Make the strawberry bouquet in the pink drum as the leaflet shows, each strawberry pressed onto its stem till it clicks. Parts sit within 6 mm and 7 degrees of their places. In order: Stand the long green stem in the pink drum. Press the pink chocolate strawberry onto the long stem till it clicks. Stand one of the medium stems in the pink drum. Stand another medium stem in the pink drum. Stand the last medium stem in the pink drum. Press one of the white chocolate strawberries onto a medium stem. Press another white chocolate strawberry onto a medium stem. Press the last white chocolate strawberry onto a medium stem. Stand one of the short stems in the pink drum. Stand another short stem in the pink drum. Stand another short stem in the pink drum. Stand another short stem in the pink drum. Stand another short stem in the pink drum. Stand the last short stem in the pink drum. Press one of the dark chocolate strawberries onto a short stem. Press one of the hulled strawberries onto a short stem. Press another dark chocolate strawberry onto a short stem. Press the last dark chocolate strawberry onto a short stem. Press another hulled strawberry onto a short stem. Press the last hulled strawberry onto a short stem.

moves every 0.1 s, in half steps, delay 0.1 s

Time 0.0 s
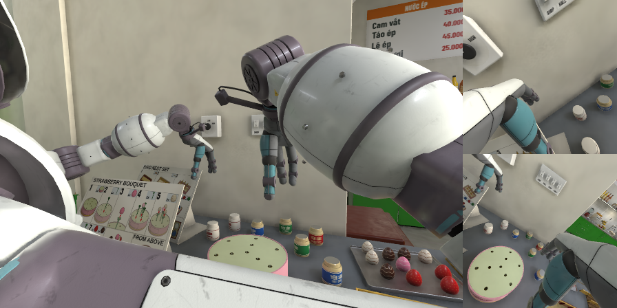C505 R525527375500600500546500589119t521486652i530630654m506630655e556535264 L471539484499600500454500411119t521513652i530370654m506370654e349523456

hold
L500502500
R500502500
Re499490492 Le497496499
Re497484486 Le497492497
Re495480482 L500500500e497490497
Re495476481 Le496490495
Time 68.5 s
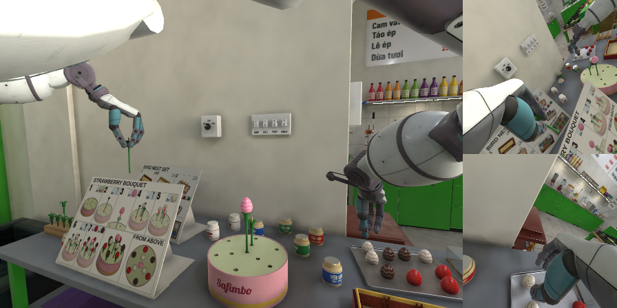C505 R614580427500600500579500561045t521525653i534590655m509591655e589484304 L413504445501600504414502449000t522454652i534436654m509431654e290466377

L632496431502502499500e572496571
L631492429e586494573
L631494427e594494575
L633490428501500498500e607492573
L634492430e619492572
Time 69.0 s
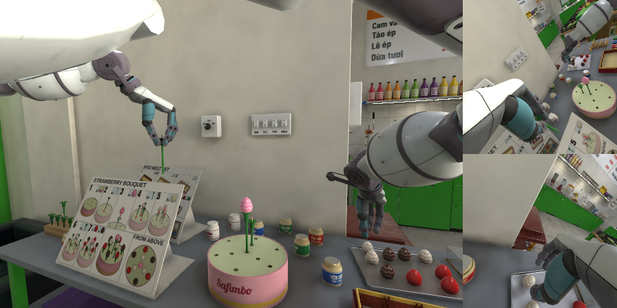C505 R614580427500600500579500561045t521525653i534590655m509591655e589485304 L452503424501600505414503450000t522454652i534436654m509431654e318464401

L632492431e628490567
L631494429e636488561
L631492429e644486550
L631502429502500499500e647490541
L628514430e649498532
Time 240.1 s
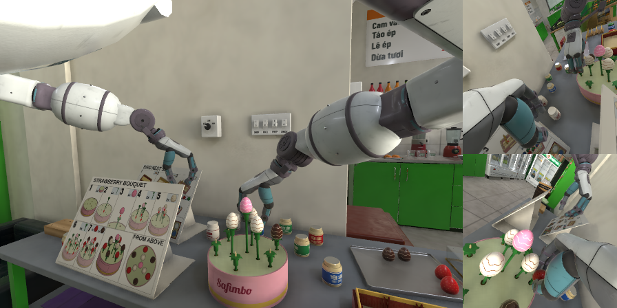C505 R519566418500600501413499550020t522536653i534575654m508579654e586477311 L452541455500600500408499461030t521467653i534416655m509416655e325458405

hold
R499504498498500501500t501514496i499495498
Rt500506499i499498499m500497499
R501506498t500499500i500501500m500500501
Rm500501500
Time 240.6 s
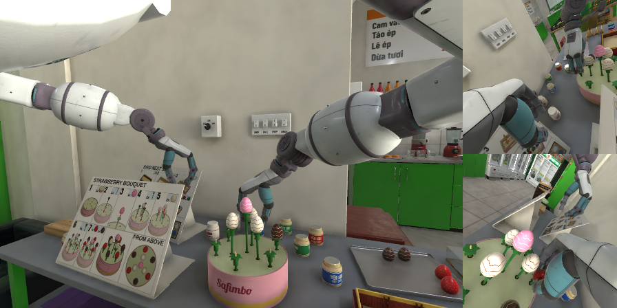C505 R518566418499600501413499550021t522536653i534576654m508579654e586477311 L452541455500600500408500461030t521467653i534416655m509416655e325458405

Rt500499500
Ri500501500m500501499
R500504500t500499500i500502500m500502500
R500496500t500495500i500508500m500506500
R500484500t500490500i500515500m500510500
R500470500i500512500m501509500
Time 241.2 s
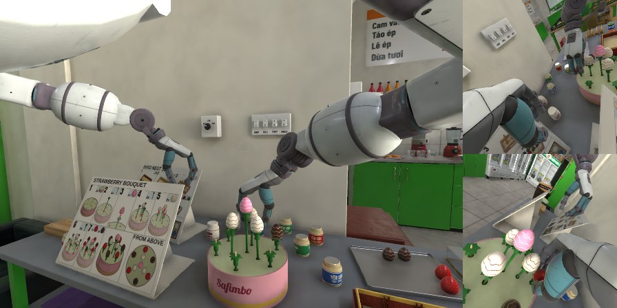C505 R519566417499600500413499550028t522532653i534579654m508583654e586478311 L452541455499600500408499461030t521467653i534416655m509416655e325458405

R500462500t500496500m501504500
R516458499499504498500i500501500
R539458499499508498500t500501500e511472480
R569470501498514501500e515478466
R592488501499522502500e517490460
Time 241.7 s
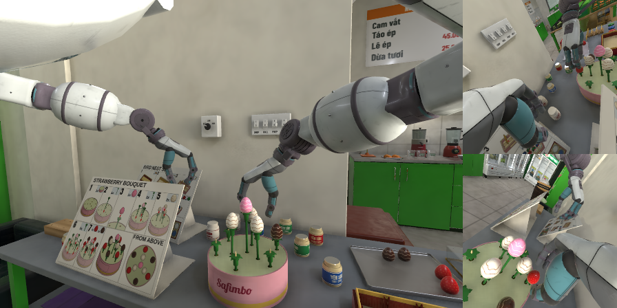C505 R522556417500600500415500552045t522525653i534591654m509590654e588473308 L452541455500600500408500461030t521467653i534416655m509416655e325458405

R604506499500526500500e518500455
R606512501500526500500e517502458
R606514501500526500500e512504463
R606520501500526500500e511506466
R604522501500526500500e508506471
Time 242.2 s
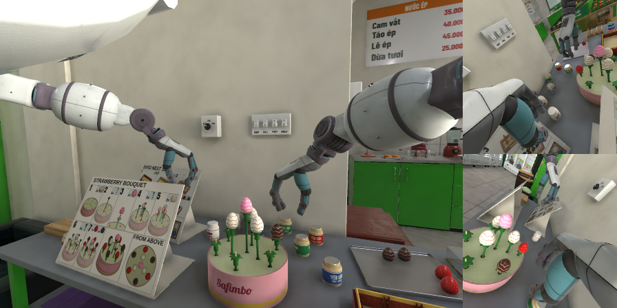C505 R548556417499600500428499569045t522525653i534590654m509590654e592472298 L452541455499600500408499461030t521467653i534416655m509416655e325458405

R604524499499526498500e507508475
R604520501501526498500e506506477
R604522499499526498500e505506482
R604524499500526500500e502508487
R604524499500526500500e502510491
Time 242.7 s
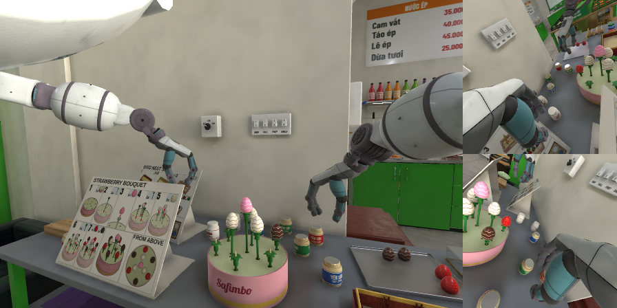C505 R576562417499600500447500585044t522525653i534590654m509590654e594474291 L452541455500600500408500461030t521467653i534416655m509416655e325458405

R604520501501526498500e500508494
R602526500499526498500e500512500
R602528500499526498500e497514505
R600532500499526498500e496518509
R594534502501526498500e493520512
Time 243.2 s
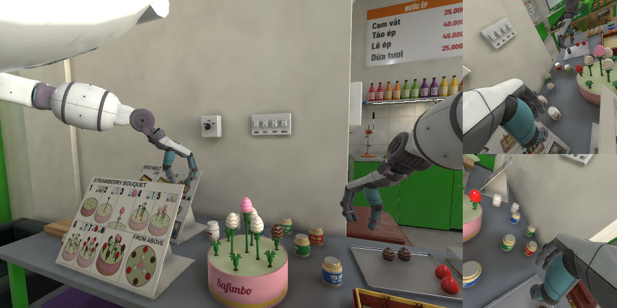C505 R603568417499600499468500595044t522525653i534590654m509590654e594478291 L452542455499600500408499461030t521467653i534416655m509416655e325458405

R581546499502524499500e492526517
R561544501502518499500
R537546500499510498500
R517532501
R506514500501502498500
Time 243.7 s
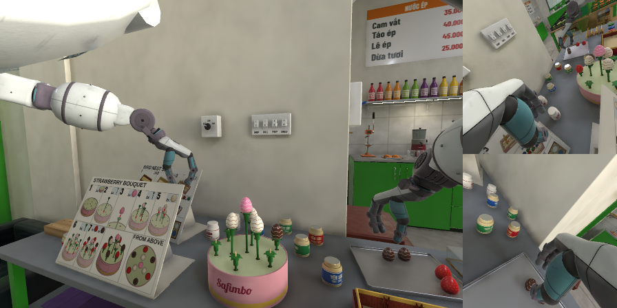C505 R622578417498600500486500599044t522525653i534590654m509590654e592484295 L452541455499600500408499461030t521467653i534416655m509416655e325458405

hold
hold
R500516500
R500534500
R500550500
